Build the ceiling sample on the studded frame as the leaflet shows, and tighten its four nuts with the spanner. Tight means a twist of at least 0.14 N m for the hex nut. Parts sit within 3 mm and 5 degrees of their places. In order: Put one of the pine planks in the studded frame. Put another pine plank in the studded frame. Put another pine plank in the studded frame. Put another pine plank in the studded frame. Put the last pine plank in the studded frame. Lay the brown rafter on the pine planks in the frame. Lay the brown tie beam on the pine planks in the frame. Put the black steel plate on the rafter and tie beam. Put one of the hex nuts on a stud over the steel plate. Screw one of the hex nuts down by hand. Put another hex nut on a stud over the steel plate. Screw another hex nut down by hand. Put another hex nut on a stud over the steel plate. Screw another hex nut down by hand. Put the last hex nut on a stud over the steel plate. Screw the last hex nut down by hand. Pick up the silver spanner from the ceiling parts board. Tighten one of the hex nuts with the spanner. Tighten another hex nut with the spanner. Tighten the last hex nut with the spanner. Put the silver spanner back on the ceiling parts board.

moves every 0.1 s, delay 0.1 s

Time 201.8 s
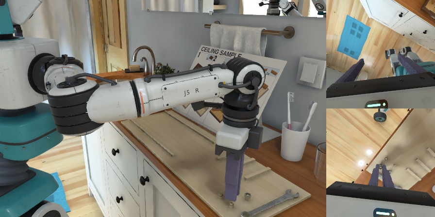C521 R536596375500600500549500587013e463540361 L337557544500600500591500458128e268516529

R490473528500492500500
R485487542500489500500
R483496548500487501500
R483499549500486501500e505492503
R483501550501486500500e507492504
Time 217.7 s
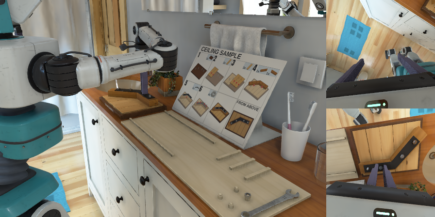C521 R477594543500600500457500591019e500541473 L337557544500600500591500458128e268516528

R500499500500448500500
R500499500500447500500
R500500500500451500500
R500500500500470500500
R500500500500490500500
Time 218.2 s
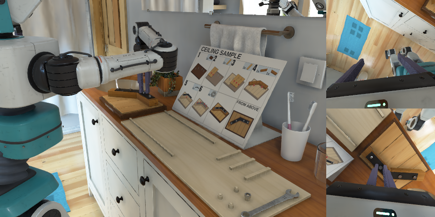C521 R477594543500600500404500527019e499542473 L337557544500600500591500458128e268516528

hold
R500500500500500500497
R500500500500500500496
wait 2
R500500500500500500497
hold
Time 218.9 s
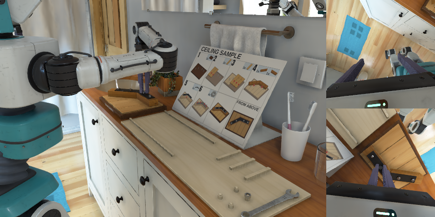C521 R477593543500600500403500526013e499542473 L337557544500600500591500458128e268516528

hold
hold
R500500500500522500500e500497500
R500501500500545500500
R500501500500552500500
R500501500500553500500e500499500
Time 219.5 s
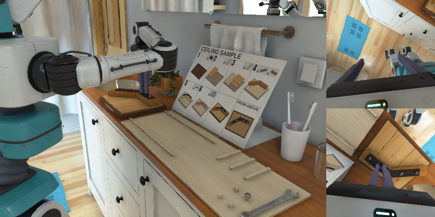C521 R477594543500600500423500564013e500541473 L337557544500600500591500458128e268515528

R500501500500553500500
R500500500500552500500
R500500500500552500500e500497499
R500500500500553500500
R500500500500553500500
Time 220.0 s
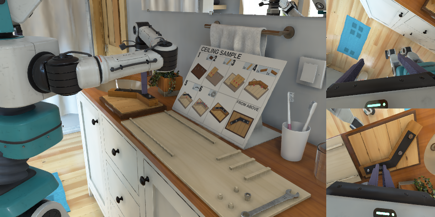C521 R477594543500600500513500599013e500540473 L337557544500600500591500458128e268516528

R500501500500553500500
R500501500500553500500
R500501500500552500500e500497500
R500501500500552500500
R500501500500553500500
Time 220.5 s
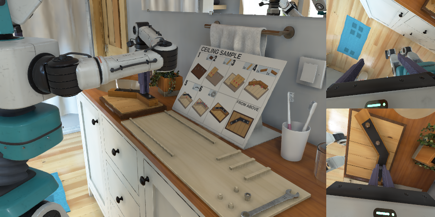C521 R477594543500600500591500542013e500540472 L337557544500600500591500458128e268516528

R500500500500553500500
R500500500500552500500
R500500500500552500500e500498500
R500500500500553500500
R500500500500553500500
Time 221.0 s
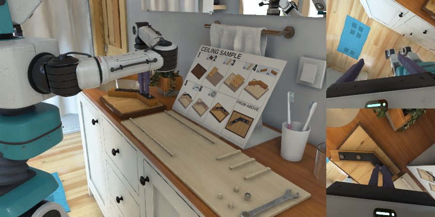C521 R477594543500600500584500446013e500540473 L337557544500600500591500458128e268516528

R500500500500552500500e500497499
R500500500500552501500
R500501500500553501500
R500501500500553500500
R500500500500552499500e500499500
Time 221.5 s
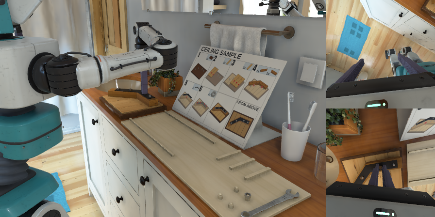C521 R477594543499600500499500400013e500540472 L337557544500600500591500458128e268516528

R500500500500552500500
R500500500500549500506e500496499
R500500500500531500500
hold
hold
